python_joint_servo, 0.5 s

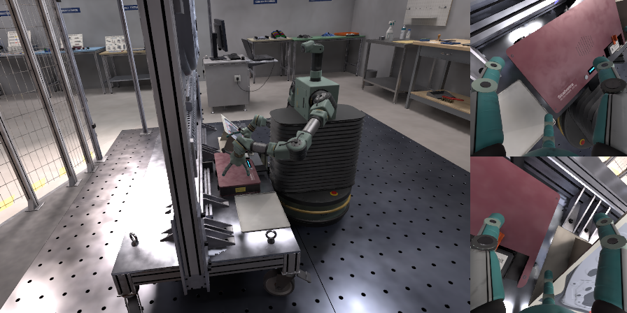R joints 6 28 -22 124 34 -92 150, 495 -239 464, 71 0 -70, 0 -100 0, 142, tips 0 -82 147, 71 41 147, -70 40 146. L joints 57 47 -62 86 115 -82 142, 546 218 517, 10 -52 -85, -4 -86 51, 142, tips 0 82 146, 71 -41 147, -71 -41 147. Torso joints 34. Base. Camera 677 1656 1306, -8 -89 -44, -99 11 -4
right.servo_j([0.109, 0.496, -0.376, 2.159, 0.593, -1.603, 2.621])
right.gripper.move(0.142)
right.move_thumb(0.000, -0.082, 0.147)
right.move_index(0.071, 0.041, 0.147)
right.move_middle(-0.070, 0.040, 0.146)
left.servo_j([0.998, 0.829, -1.079, 1.505, 2.016, -1.433, 2.473])
left.gripper.move(0.142)
left.move_thumb(0.000, 0.082, 0.146)
left.move_index(0.071, -0.041, 0.147)
left.move_middle(-0.071, -0.041, 0.147)
torso.move(0.034)
base.move(0.000, 0.000, 0.000)

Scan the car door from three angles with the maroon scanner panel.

right.servo_j([0.067, 0.627, -0.301, 2.132, 0.651, -1.465, 2.574])
right.move_thumb(0.000, -0.082, 0.146)
right.move_index(0.071, 0.041, 0.146)
right.move_middle(-0.071, 0.041, 0.146)
left.servo_j([0.999, 0.829, -1.080, 1.506, 2.017, -1.434, 2.474])
left.move_thumb(0.000, 0.083, 0.147)
